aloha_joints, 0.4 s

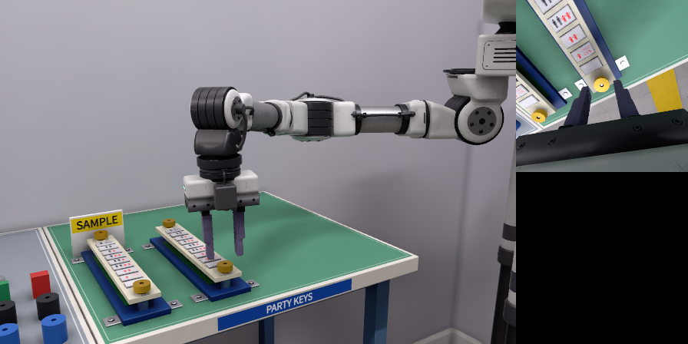R joints -24 89 -80 67 -93 100 142, 584 532 894, -3 -1 -100, -78 -62 3, 36. Torso joints 580. Base. Camera 239 1177 1186, 39 -89 -22, -92 -40 -1
[-0.416, 1.561, -1.393, 1.161, -1.619, 1.737, 2.477, 0.33, 0.580, 0.000, 0.000, 0.000]

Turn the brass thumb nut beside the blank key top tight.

[-0.380, 1.732, -1.403, 1.206, -1.453, 1.795, 2.517, 0.45, 0.582, 0.000, 0.000, 0.000]
